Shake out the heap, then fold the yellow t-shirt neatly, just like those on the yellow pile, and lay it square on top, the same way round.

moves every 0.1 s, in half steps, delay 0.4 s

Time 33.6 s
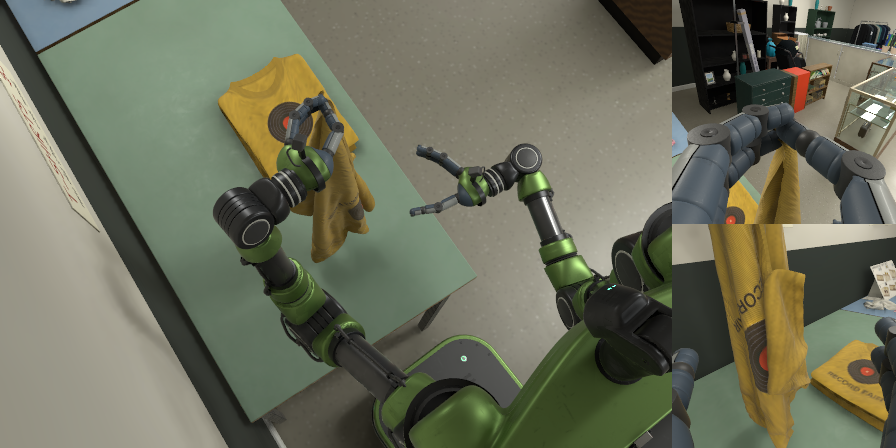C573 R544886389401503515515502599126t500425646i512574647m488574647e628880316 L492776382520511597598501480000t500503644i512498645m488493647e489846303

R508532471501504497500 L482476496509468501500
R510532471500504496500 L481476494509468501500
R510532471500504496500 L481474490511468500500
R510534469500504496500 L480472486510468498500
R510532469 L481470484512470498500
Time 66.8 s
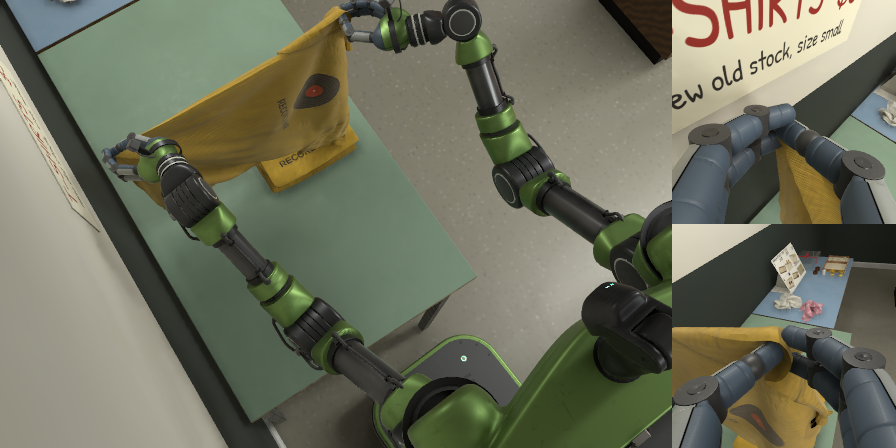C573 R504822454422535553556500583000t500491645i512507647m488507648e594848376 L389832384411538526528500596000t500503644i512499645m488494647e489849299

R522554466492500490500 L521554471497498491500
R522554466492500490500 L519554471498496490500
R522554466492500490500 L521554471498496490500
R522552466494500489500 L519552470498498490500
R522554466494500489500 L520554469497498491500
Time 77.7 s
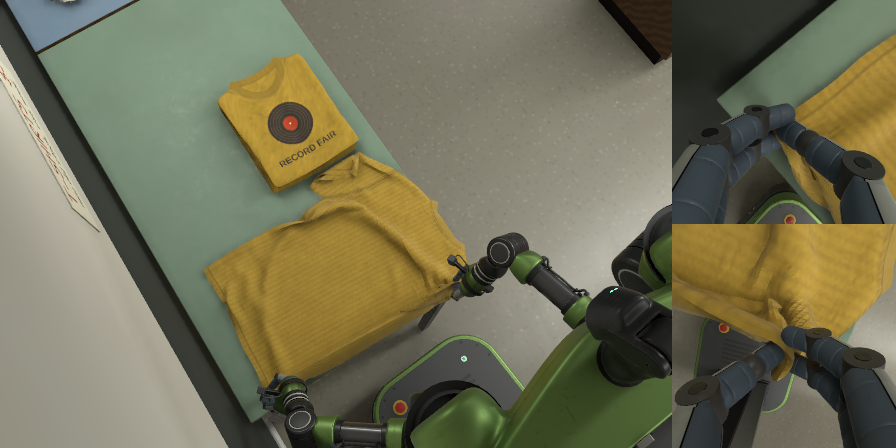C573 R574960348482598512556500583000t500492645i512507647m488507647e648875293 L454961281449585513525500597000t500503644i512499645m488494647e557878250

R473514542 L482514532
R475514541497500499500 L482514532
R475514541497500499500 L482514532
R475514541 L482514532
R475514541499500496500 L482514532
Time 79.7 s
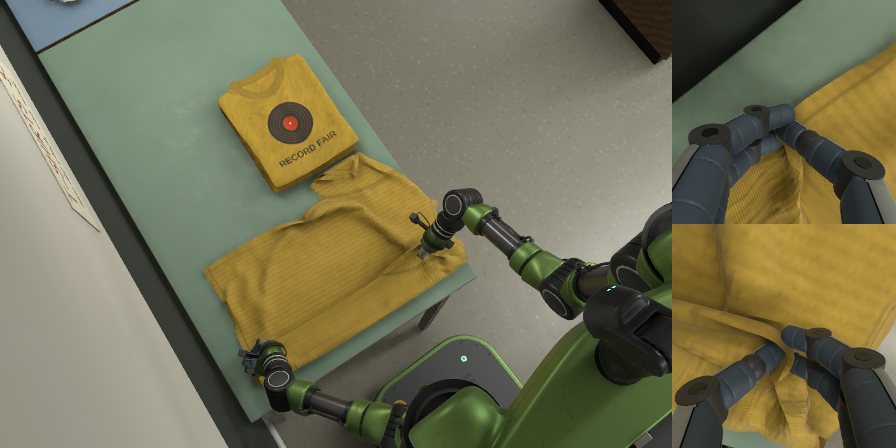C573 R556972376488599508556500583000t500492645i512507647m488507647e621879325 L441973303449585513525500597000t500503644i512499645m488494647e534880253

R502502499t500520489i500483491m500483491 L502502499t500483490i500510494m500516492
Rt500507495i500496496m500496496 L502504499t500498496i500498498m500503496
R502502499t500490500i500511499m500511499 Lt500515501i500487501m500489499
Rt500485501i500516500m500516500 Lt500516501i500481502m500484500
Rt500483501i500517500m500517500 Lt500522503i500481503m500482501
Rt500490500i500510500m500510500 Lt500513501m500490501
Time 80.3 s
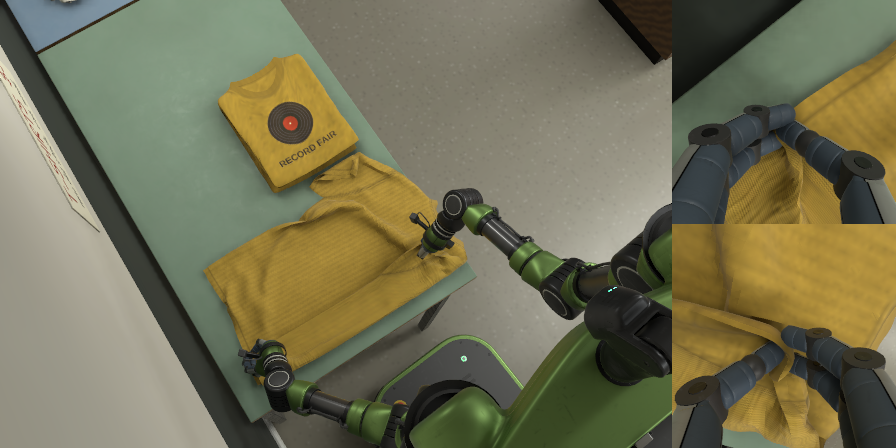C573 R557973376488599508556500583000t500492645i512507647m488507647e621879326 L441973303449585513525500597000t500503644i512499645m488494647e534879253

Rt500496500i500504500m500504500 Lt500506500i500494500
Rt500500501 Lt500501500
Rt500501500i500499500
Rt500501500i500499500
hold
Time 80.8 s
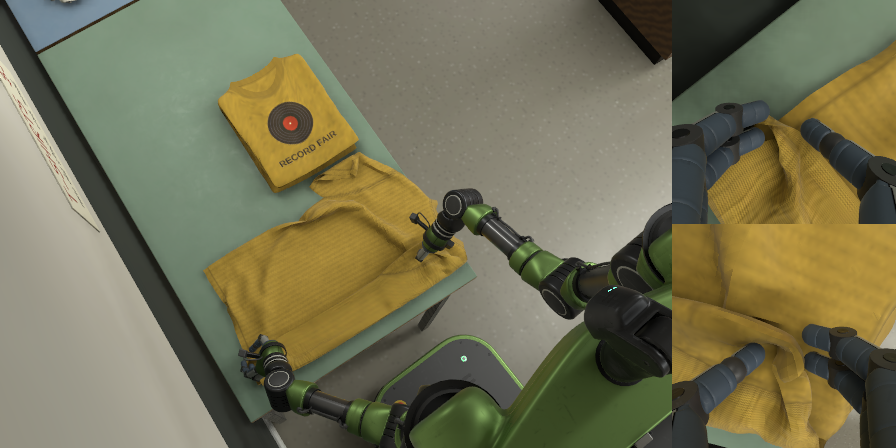C573 R557973376488599508556500583030t500476645i512523646m488523646e621879326 L441974303449585513525500597028t500523645i512479647m488477647e533879253

hold
hold
hold
L504498499
hold
hold
R504498499
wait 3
R501488497 L504486499
R501476497 L507474497
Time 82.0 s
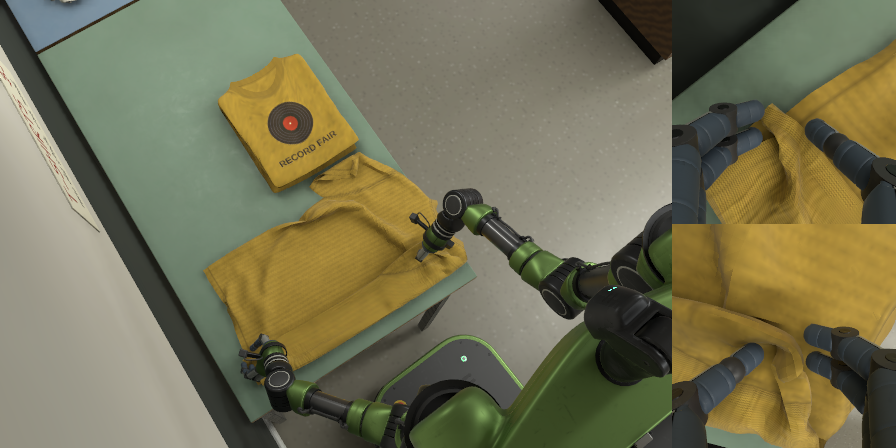C573 R557973377488599508556500583030t500476645i512523646m488524647e621879326 L441974303449585513525500597031t500524645i512477646m488477647e534879253

R501468497 L509466497
R502464499 L509462497
R502464499 L512462498
R502462499 L510462498
R502464499 L510464498
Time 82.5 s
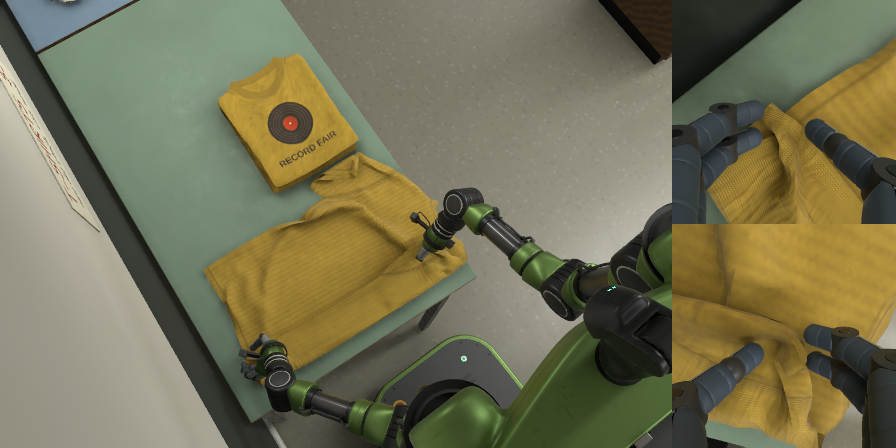C573 R557971376488599508556500583030t500476645i512523646m488524647e621879325 L442972303449585513525500597031t500524645i512477646m488477647e535880252

R502466499 L509466497
R502474499 L506474498
hold
hold
hold
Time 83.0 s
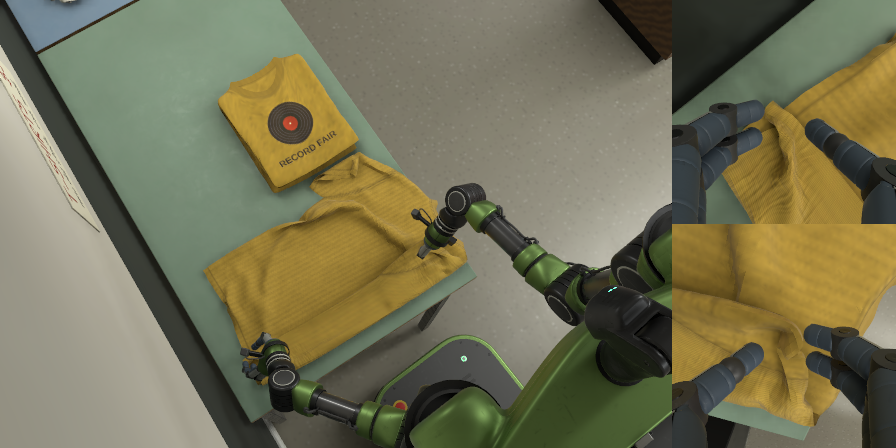C573 R557964376488599508556500583030t500476645i512523646m488524647e623879322 L443964302449585513525500597031t500524645i512477646m488477647e540880250

L502498499
hold
R493484505503502503500t500491500i500509500m500508500 L502484510500504500500t500509500i500491500m500491500
R477458513507504508500t500487500i500513500m500512500 L500458530503508501500t500513500i500487500m500487500
R465434521511508513500 L499434549504512505500m500489500
R457420527514508516500m500507500 L498418563505516507500t500506500
R455416528515510518500 L497414565503518507500
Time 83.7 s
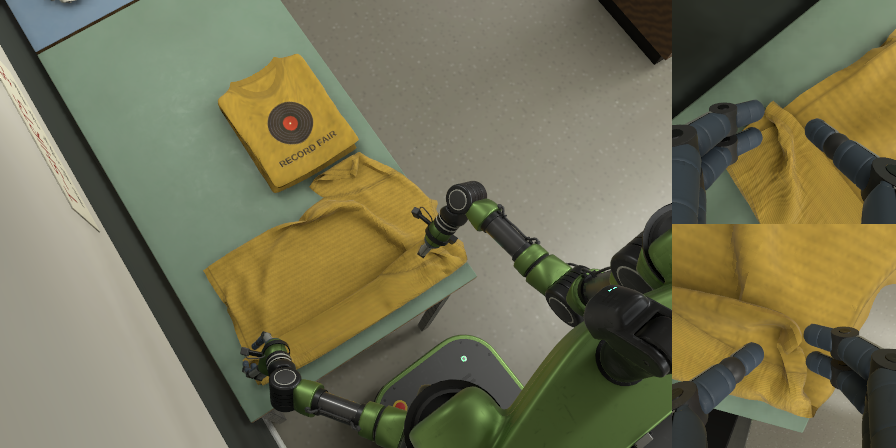C573 R557961376488599508556500583030t500476645i512523646m488524647e624879322 L444962302449585513525500597031t500524645i512477646m488477647e542880250

R455414528515510518500 L497410567502518506500
R453414528515510518500 L497410567504518505500
R453412528515510518500 L499410566504516505500
R453412528515510518500 L499412566505516507500
R453412528516510520500 L499412566505518507500
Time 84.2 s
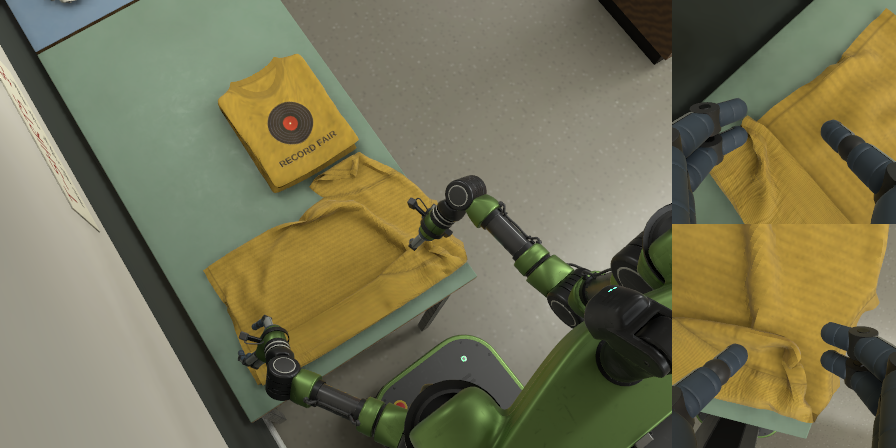C573 R550949381481597516560498580055t500464645i512535646m488535647e625879320 L443950312447583519533499595055t500537645i512465646m488465647e542880249

R453412528516510520500 L497412567505518507500
R453412528516510520500 L497412567503518507500
R453414528515510518500 L497412565502518506500
R453414528517510517500 L497410567502518506500
R453414528517510517500 L497412565504518505500
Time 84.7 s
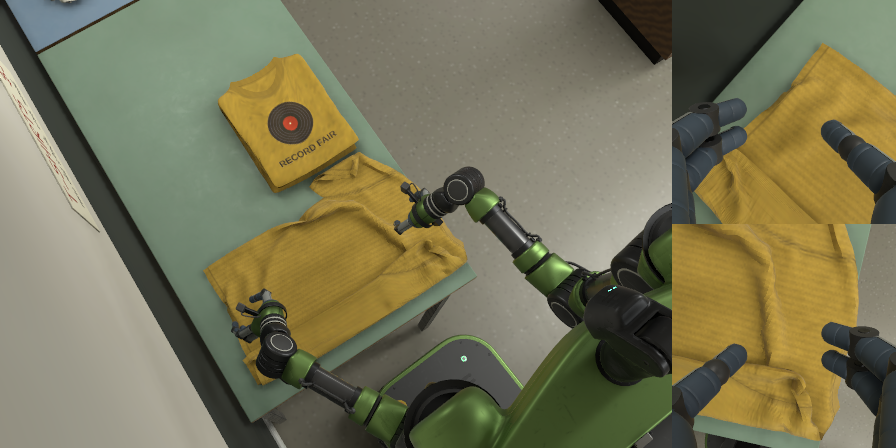C573 R540932387471592528566498575055t500463645i512536646m488536647e625879320 L443932326447580527543499590055t500537645i512464646m488465647e539880251

R451412529515510518500 L497410567505518507500
R453412528515510518500 L498412565505516507500
R453414528516510520500 L499412566505516507500
R462428523514508516500 L499426556504514505500
R477454513 L500452534
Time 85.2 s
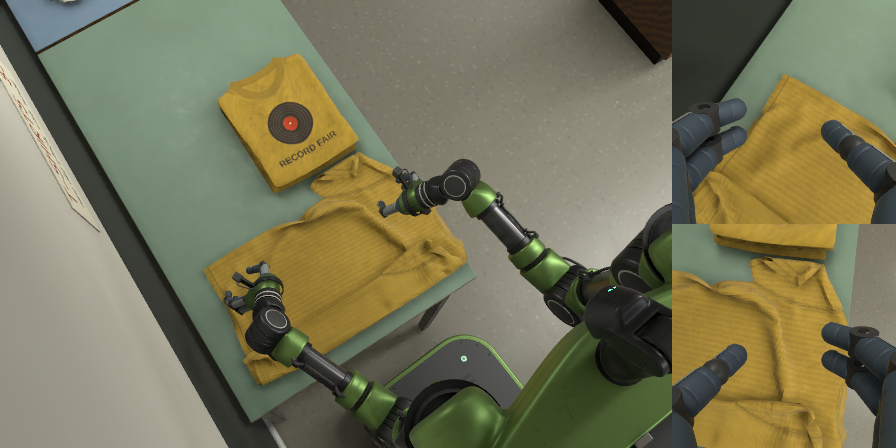C573 R530914393463584540571498570055t500463645i512536646m488536647e623879322 L442915340447577535555499584055t500537645i512464646m488465647e532879256

R489476506 L501476515
R498490501
hold
hold
R499498520495502498500m500499500 L489496504497490493500t500496500i500504500m500504500
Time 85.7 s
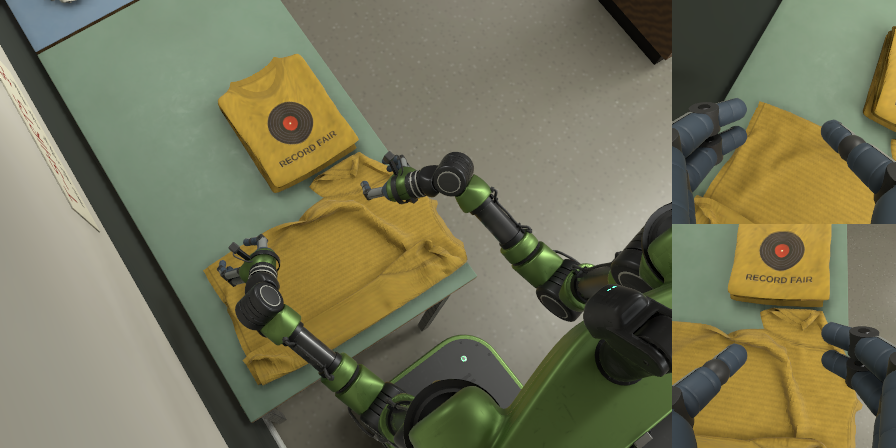C573 R521899399457575550575500566055t500463645i512536646m488536647e619879325 L441899352448575542563500578055t500537645i512464646m488465647e525878262

R495498543489502493500t500504500i500497500m500497500 L476496509495478487500t500495500i500505500m500505500
R491496561485504489500t500502500i500498500m500498500 L464494513493470481500t500495500m500505500
R489496568484504487500t500504500i500497500m500497500 L459496515492466478500
R490494570484504487500t500499500i500499500m500500499 L459494515492466478500t500491498i500507499m500507499
R490494570484504487500t500499500m500501500 L461494515492466478500t500497500i500502500m500502500
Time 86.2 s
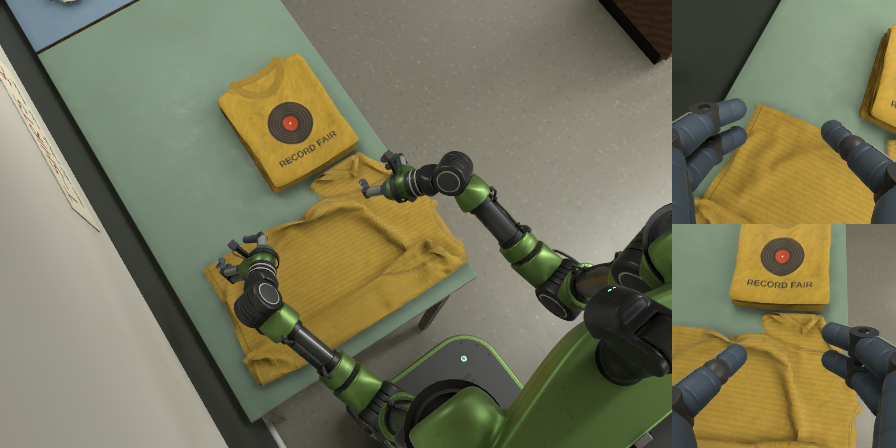C573 R520898400457575550576500565055t500463645i512536646m488536647e618879325 L441898352449575542562499578055t500536645i512465646m488465647e524878263

R491494567484504487500i500501500m500501500 L462494512492466478500t500501500m500499500
R490494566482504487500 L462494512492466478500i500498500
R491494567482506487500 L460494513492464478500i500498500m500498500
R489492568482506487500 L458494513492464478500
R490494570484504487500 L458494513492464478500
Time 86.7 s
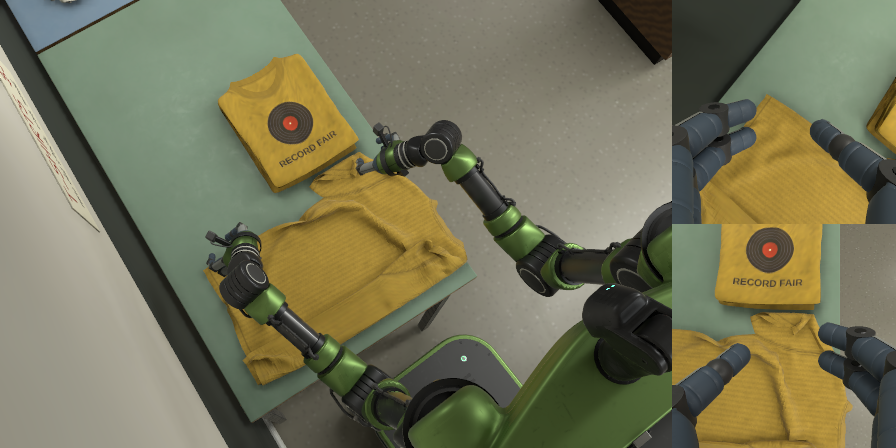C573 R518898413464583543577500563051t500465645i512533646m488534646e608874338 L432898355453584526543496590038t500527645i512472646m488472646e515874271

R490494570484504487500 L458494513493466477500
R491494567484504487500 L460494513493466477500
R491492563484504487500 L462492512492468479500
R495494544 L473494508494476485500
R498494524494502496500
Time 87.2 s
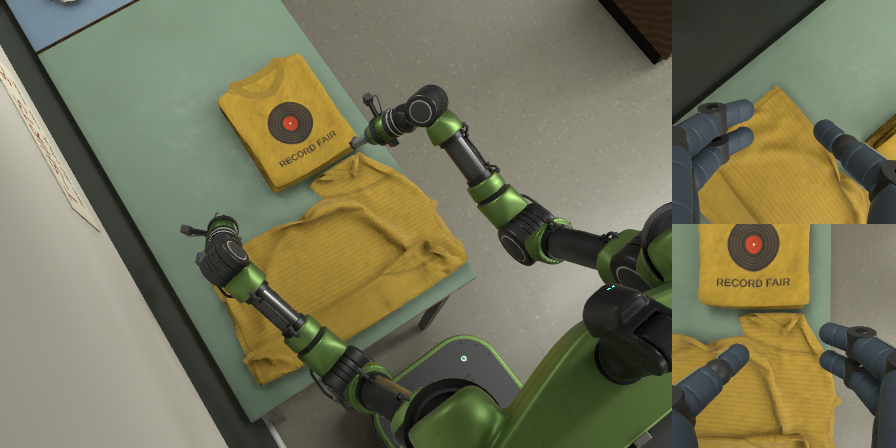C573 R516897427474590533579501561052t500465645i512534646m488534647e598866353 L424897358463592510519497598044t500531645i512470646m488470647e505868280

hold
hold
hold
hold
R502502499 L502500499
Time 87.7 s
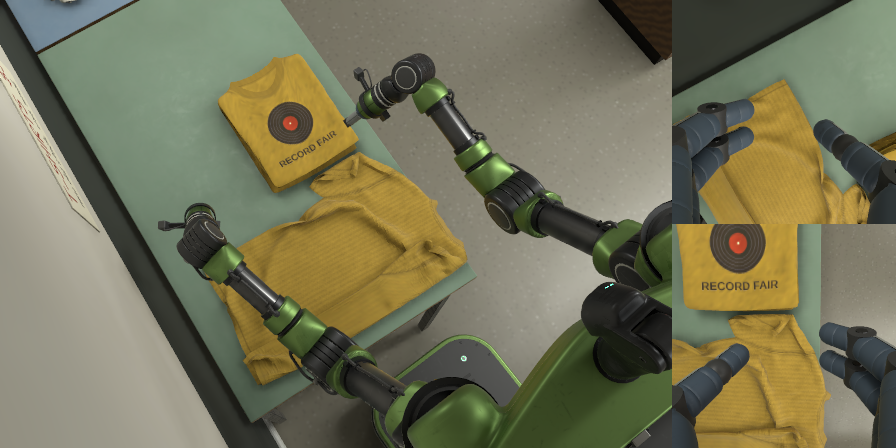C573 R514897438482595525581500559052t500465645i512534646m488534647e591856366 L417897360474597500500500600044t500531645i512470646m488470647e497861287

R502508499e495504504 L502506499e497504503
R502518499e497514503 L502516499e497516503
R503530497e497528503 L502528499e497528503
R503540497e497538503 L502540499e497540503
R503552497e497546503 L502552499e497548503
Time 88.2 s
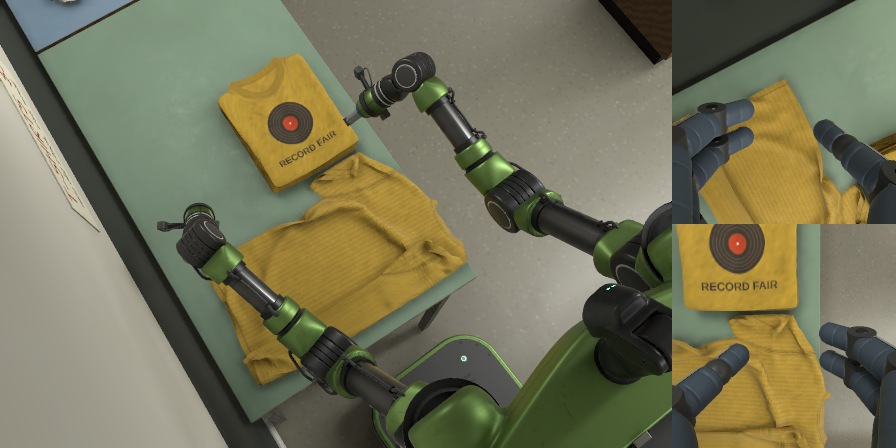C573 R514897438482595525581500559052t500465645i512534646m488534647e591855366 L417897360474597500499500600044t500531645i512470646m488470647e496861287

R502562499e497550503 L502562499e499552503
R502564499e497550503 L502562499e499554503
R502562499e497550503 L504560499e499554503
R502556499e497550503 L503556497e499554503
R503552497e497550503 L503552497e497552503
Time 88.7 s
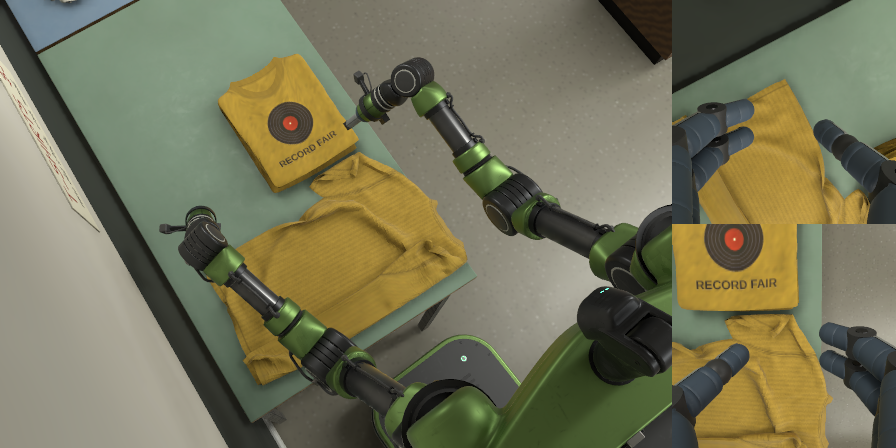C573 R514903438482595525581500559052t500465645i512534646m488534647e591862366 L417903360474597500499500600044t500531645i512470646m488470647e496867287

R503550497e497550503 L501552497e497552503
R503550497e497550503 L502550499e497552503
R502554499e495550504 L502552499e497552503
R502552499e496550506 L502552499e497552503
R502554499e497550503 L502554499e497552503
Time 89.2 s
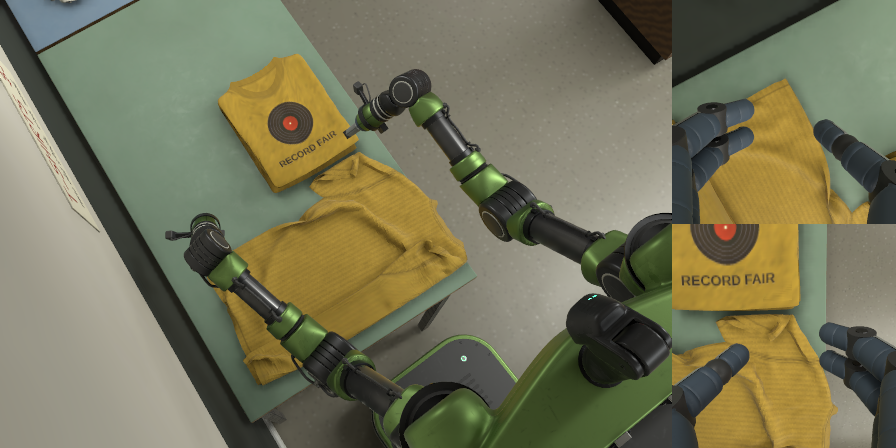C573 R514916439482595525581500559052t500465645i512534646m488534647e591873366 L417916360474597500499500600044t500531645i512470646m488470647e497879287

R502552499e497550503 L502552499e497552503
R503554497e497550503 L504554499e499552503
R503552497e497550503 L503552497e499552503
R503550497e497550503 L503550497e497552503
R502552499e495550504 L501552497e497552503
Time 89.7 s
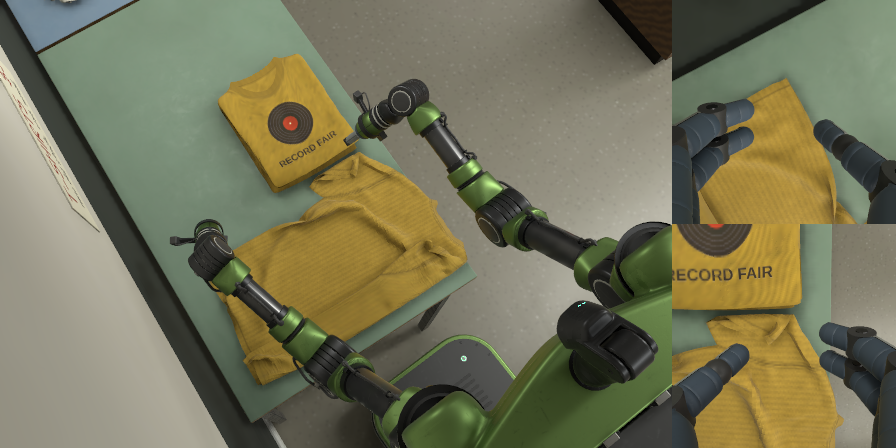C573 R514927439482595525581500559052t500465645i512534646m488534647e591884366 L417927360474597500499500600044t500531645i512470646m488470647e496890287

R502554499e496550506 L502552499e497552503
R502554499e496550506 L502552499e497552503
R502552499e497550503 L502552499e497552503
R502552499e497550503 L502552499e497552503
R502550499e497550503 L502552499e497552503
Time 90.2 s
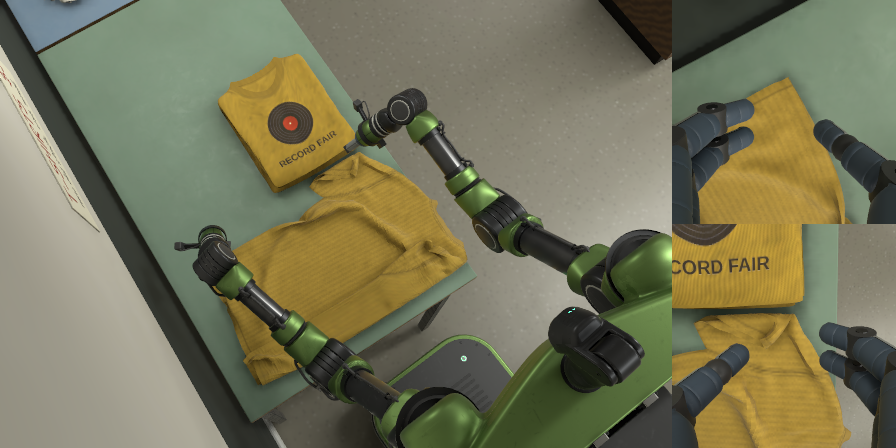C573 R514938438482595525581500559052t500465645i512534646m488534647e591895366 L417938360474597500499500600044t500531645i512470646m488470647e497901287

R501552497e497550503 L502552499e497552503
R501552497e497550503 L502552499e497552503
R501550497e497550503 L502550499e497552503
R504544499e497550503 L501544497e497552503
R504534499e498544505 L501534497e497546503
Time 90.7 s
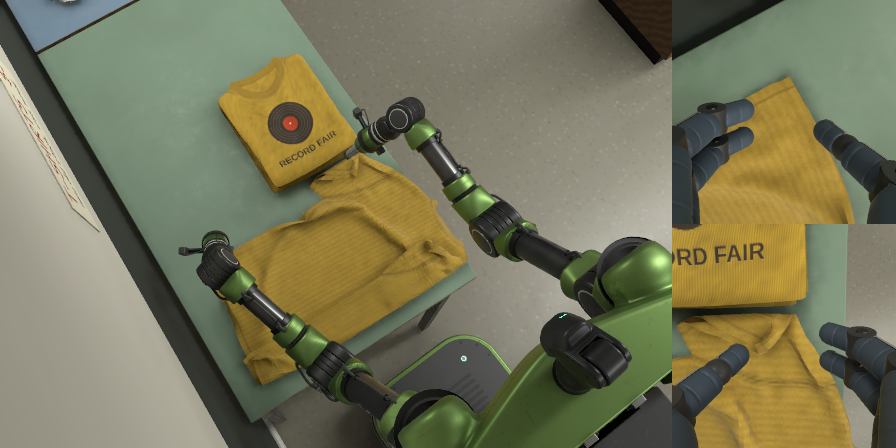C573 R514949439482595525581500559052t500465645i512534646m488534647e591906366 L417949360474597500499500600044t500531645i512470646m488470647e496912287

R504522499e498530505 L501522497e497532503
R502512499
hold
hold
L504500499
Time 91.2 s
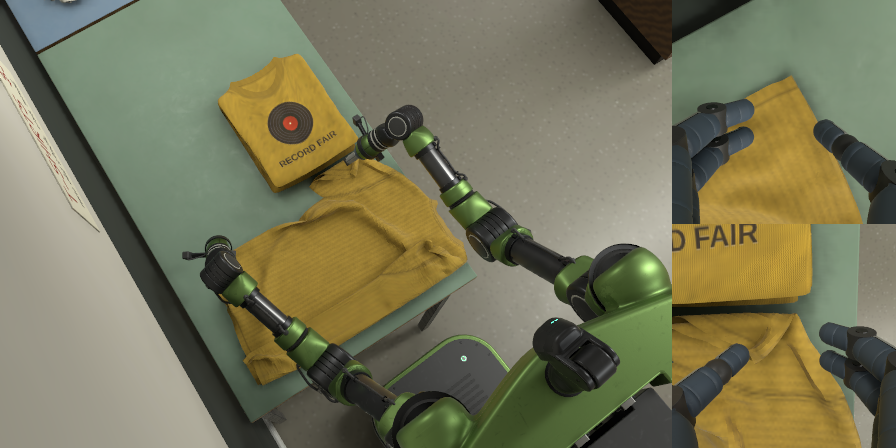C573 R514959438482595525581500559052t500465645i512534646m488534647e591917366 L417959360474597500499500600044t500531645i512470646m488470647e496923287

hold
hold
R501510502497500497500 L497512499500496494500
R500520504491500493500 L491524499501490487500
R497530510488500492500 L485532499502486482500
R497532510488500490500 L483536500502486482500
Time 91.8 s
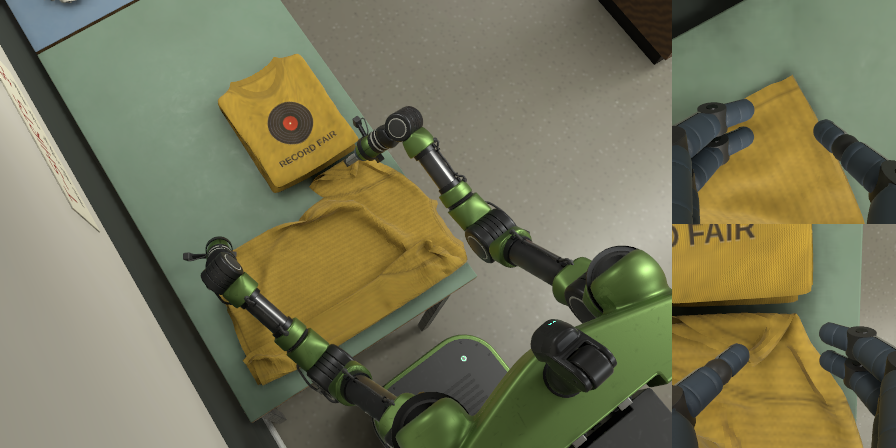C573 R514960439482595525581500559052t500465645i512534646m488534647e590919366 L417960360474597500499500600044t500531645i512470646m488470647e496925287

R497534510488500490500 L485536499501486480500
R498532507488500490500 L487534499502486482500
R501522504 L490522497501490487500
R503510501495502498500 L495512498
hold
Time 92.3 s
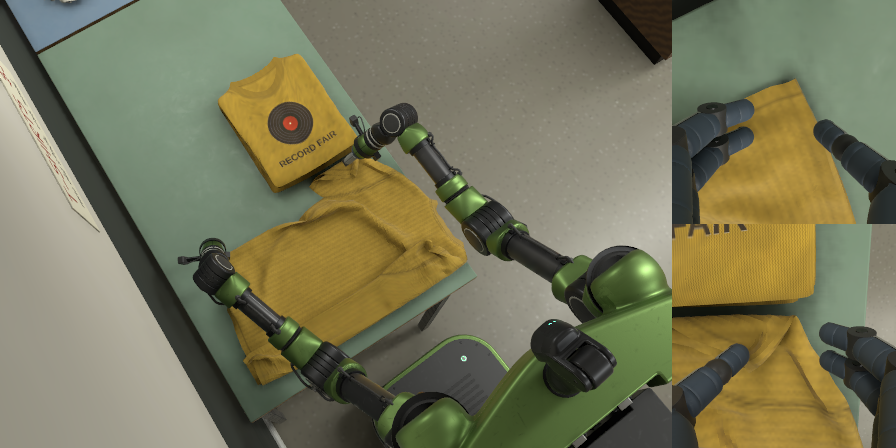C573 R513965440486597519581500559052t500465645i512534646m488534647e588915370 L415966360484599499492500600044t500531645i512470646m488470647e493922288

hold
R502498499500500500500
hold
hold
hold
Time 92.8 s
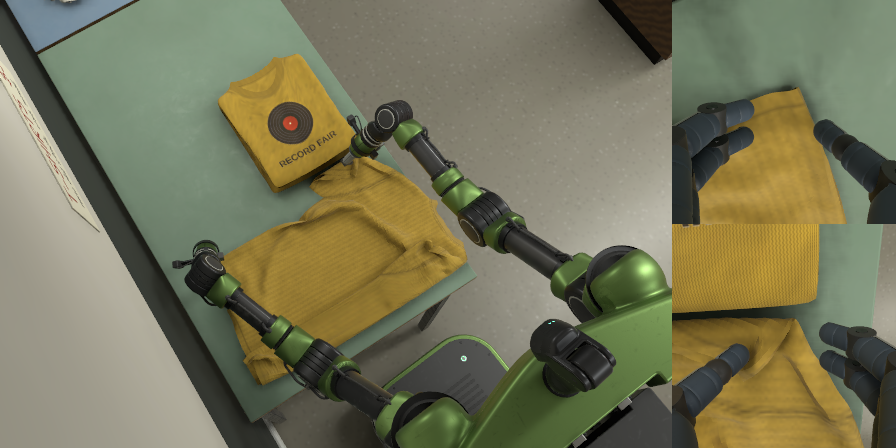C573 R513969441490598514581500558052t500465645i512534646m488534647e585909374 L413970360491600499487500599044t500531645i512470646m488470647e489919290

R503506497 L502504499
R503514497 L502512499
R505520496 L502518499
R504522499 L502520499
R504520499 L504520499
R504520499 L502520499
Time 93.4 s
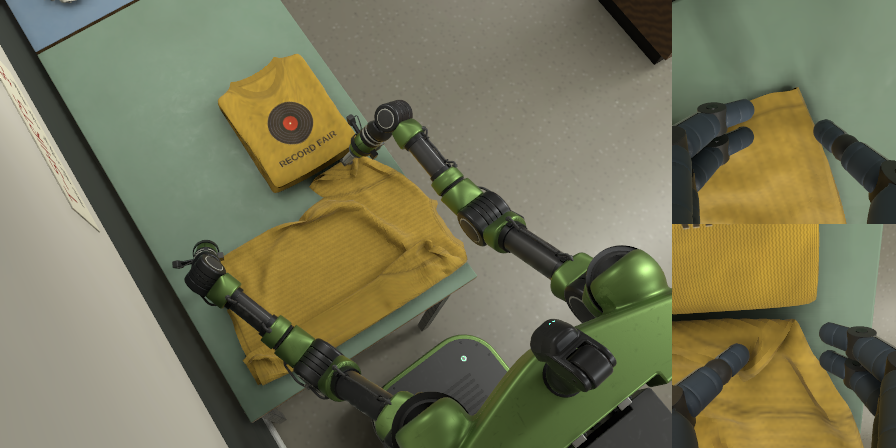C573 R513969441490598514581500558052t500465645i512534646m488534647e585909374 L413970360491600499487500599044t500531645i512470646m488470647e489919290

R506520498 L504520499
R504520499 L504520499
R504514499
L502506499
hold
